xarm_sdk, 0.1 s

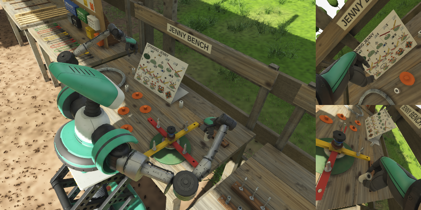R 535 -299 170, 1 1 -100, 38 92 1, 11, tips 15 27 124, 15 61 126, 7 45 63, -10 43 56, -22 42 51. L 560 442 296, 2 1 -100, -100 9 -2, 16, tips 15 -25 124, 15 -68 126, 7 -43 74, -10 -40 66, -21 -39 59. Base. Camera -146 -761 1081, 45 59 -67, 79 -61 0
right.set_servo_cartesian([535.0, -298.7, 170.3, 179.4, 0.3, 157.4])
right.set_gripper_position(99)
right.move_thumb(14.6, 26.9, 124.1)
right.move_index(15.4, 60.7, 125.8)
right.move_middle(7.0, 45.3, 62.7)
right.move_ring(-10.4, 42.5, 55.7)
right.move_little(-22.0, 42.0, 50.6)
left.set_servo_cartesian([559.9, 441.8, 296.0, -178.7, 0.5, -94.9])
left.set_gripper_position(141)
left.move_thumb(14.6, -24.7, 124.2)
left.move_index(14.7, -68.2, 125.6)
left.move_middle(6.7, -43.1, 73.8)
left.move_ring(-9.7, -40.5, 65.7)
left.move_little(-21.0, -39.2, 59.5)
base.move(0.0, 0.0, 0.0)

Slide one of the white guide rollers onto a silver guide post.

right.set_servo_cartesian([501.7, -289.4, 186.9, 179.2, -0.2, 167.9])
right.set_gripper_position(0)
right.move_thumb(16.1, 41.9, 120.4)
right.move_index(17.4, 45.8, 120.8)
right.move_middle(6.9, 45.4, 62.7)
right.move_ring(-10.7, 42.8, 55.4)
right.move_little(-21.4, 41.2, 51.2)
left.set_servo_cartesian([559.7, 441.7, 296.4, -178.7, 0.5, -94.9])
left.set_gripper_position(140)
left.move_thumb(14.7, -25.1, 124.0)
left.move_index(14.6, -68.6, 125.4)
left.move_middle(6.6, -43.4, 73.8)
left.move_ring(-9.8, -40.8, 64.9)
left.move_little(-20.7, -39.3, 59.6)
